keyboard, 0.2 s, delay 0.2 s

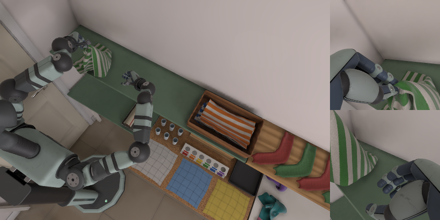R -170 852 566, -78 62 8, 10 -1 100, 28, tips 13 19 104, 18 60 105, 4 60 105, -11 61 102. L -342 714 668, 27 91 31, 42 18 -89, 0, tips 12 -33 105, 18 -41 105, 5 -42 107, -11 -38 102. Base. Camera 1431, 5 91 42, 100 -6 0

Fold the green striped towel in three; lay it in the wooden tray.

R> x1
